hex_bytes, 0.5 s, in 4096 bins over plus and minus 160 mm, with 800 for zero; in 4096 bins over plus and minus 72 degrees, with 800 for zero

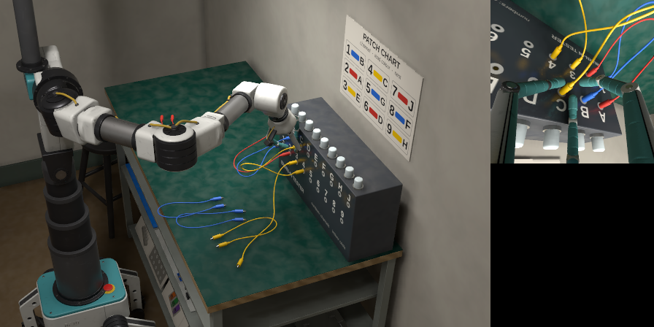R 146 1287 1852, 25 86 45, -51 -28 82, 26, tips 0 -20 199, 17 10 199, -16 11 199. Base. Camera 1489, 0 59 81, 100 0 0

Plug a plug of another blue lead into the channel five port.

AE293A5BC86C80180FD628007F28008008008008457F27F47FC8007FF
